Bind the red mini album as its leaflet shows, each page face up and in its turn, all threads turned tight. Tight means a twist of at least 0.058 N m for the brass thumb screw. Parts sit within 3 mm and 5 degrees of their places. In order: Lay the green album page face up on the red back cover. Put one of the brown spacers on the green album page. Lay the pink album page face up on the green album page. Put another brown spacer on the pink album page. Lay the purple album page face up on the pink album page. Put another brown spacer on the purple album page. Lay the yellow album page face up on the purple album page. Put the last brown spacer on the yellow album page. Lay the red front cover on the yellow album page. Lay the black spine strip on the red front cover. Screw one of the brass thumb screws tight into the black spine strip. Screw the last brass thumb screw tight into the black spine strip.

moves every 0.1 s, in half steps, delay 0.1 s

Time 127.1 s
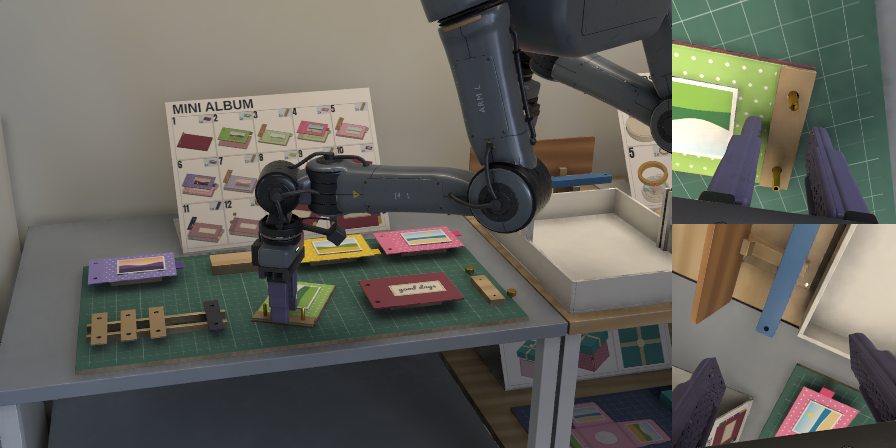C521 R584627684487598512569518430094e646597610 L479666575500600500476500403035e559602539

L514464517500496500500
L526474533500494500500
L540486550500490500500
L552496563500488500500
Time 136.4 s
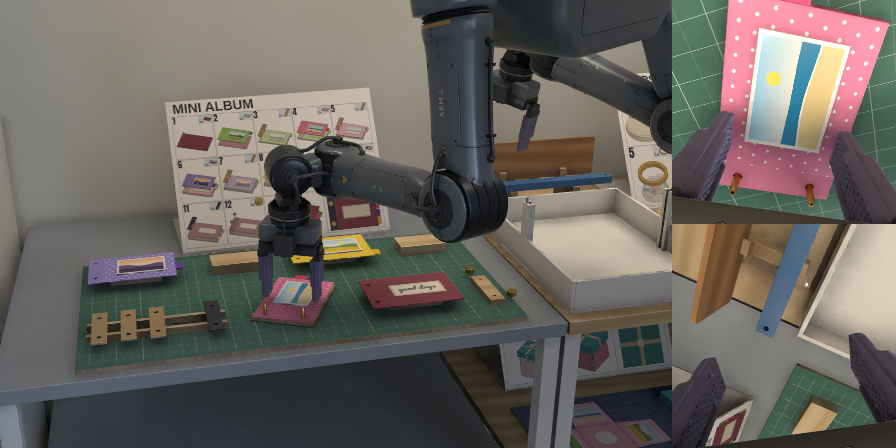C521 R584627684487598512569518430094e646598610 L482664588500600500597500476074e542604534

L447476482502486499500
L422486475502482499500
L404496469500478500500
L391498462498474501500
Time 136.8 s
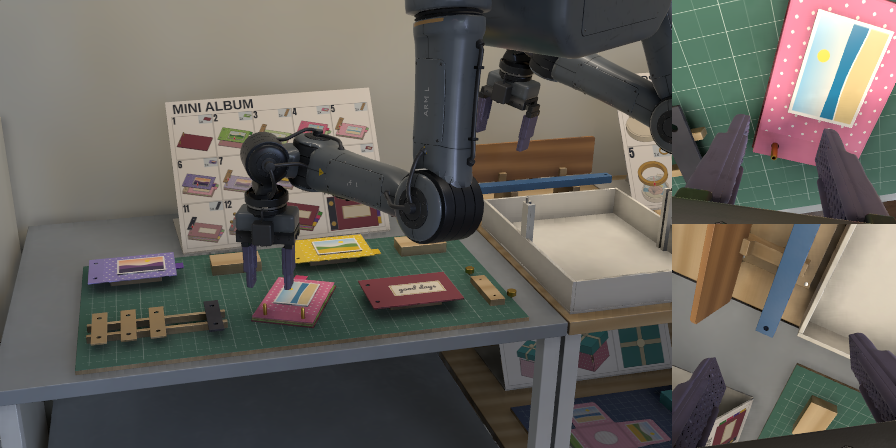C521 R584627684487598512569518430094e646598610 L471658584500600500599500486044e533604533

L384500460498472501500
L387502461500472500500
L394504463500474500500
L409508468498478501500
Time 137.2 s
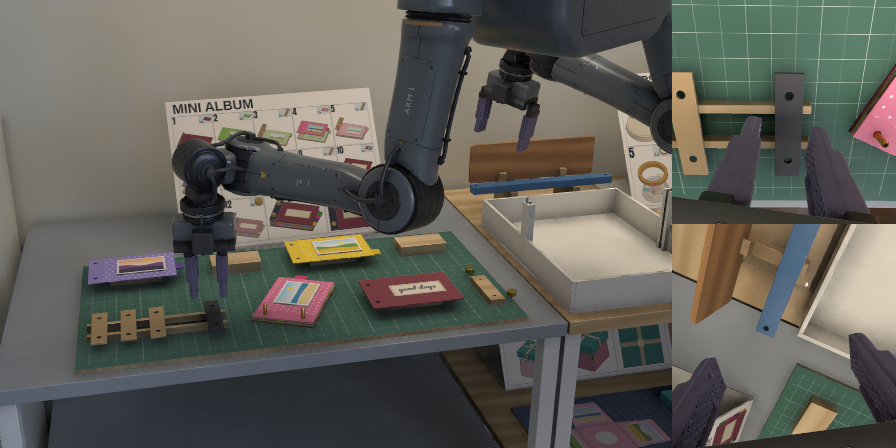C521 R584627684487598512569518430094e646598610 L446658576501600500600499507035e521604545

L425512475498482501500
L452514484500488503500
L477512491500494503500
L493508495498498501500
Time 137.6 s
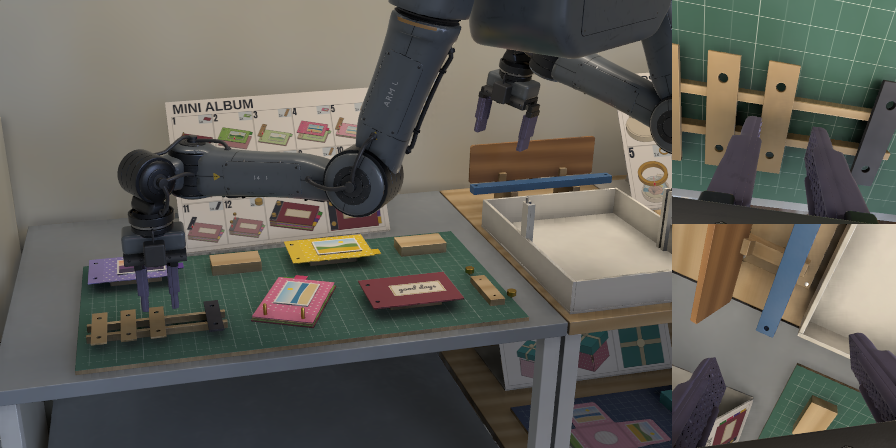C521 R584627684487598512569518430094e646598610 L429660570501600501598499521035e510602556

hold
hold
hold
L500502500
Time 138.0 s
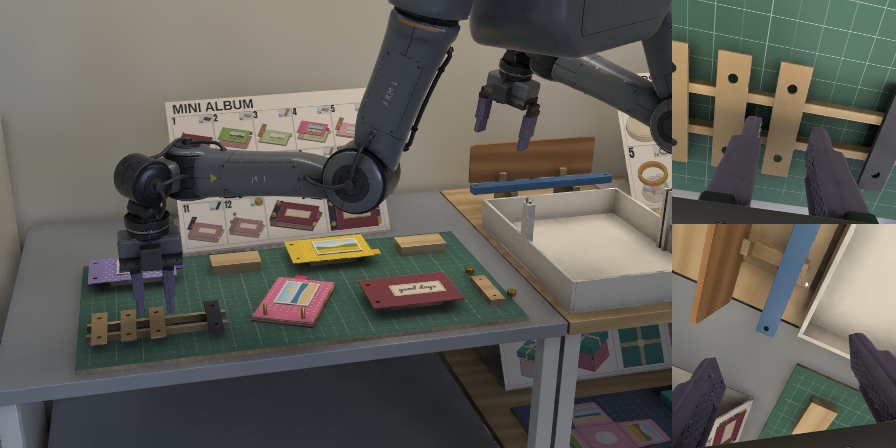C521 R584627684487598512569518430094e646598610 L428661570500600500598500521035e509601558

L500506500
L501512502
L501516502
L500518500
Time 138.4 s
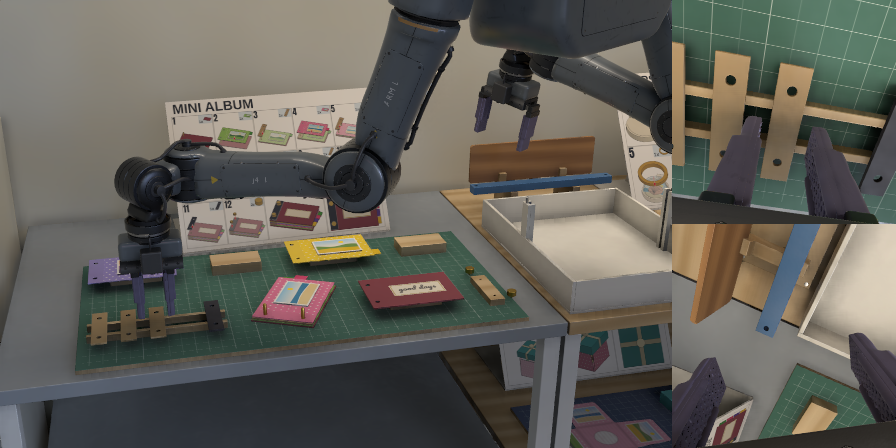C521 R584627684487598512569518430094e646598610 L429663570500600500598500521035e510601559

L498516501
L498512501
L500508500500500500482
L502504499
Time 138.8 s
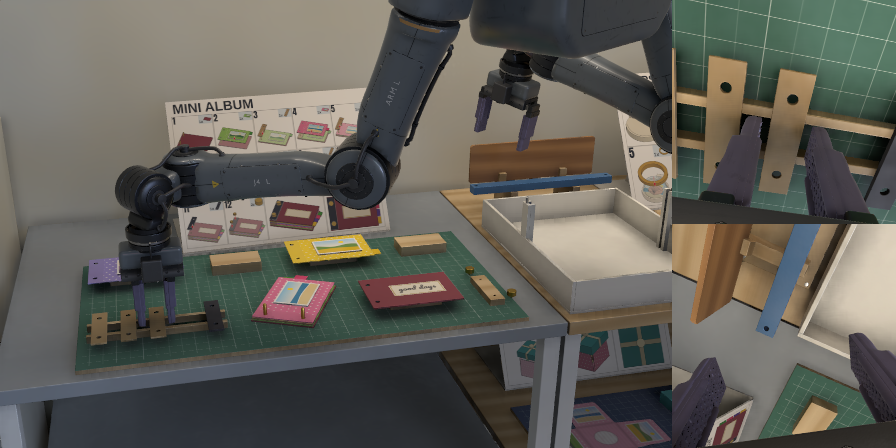C521 R584627684487598512569518430094e646598610 L428667570500600500598500521035e510601563

hold
hold
hold
hold
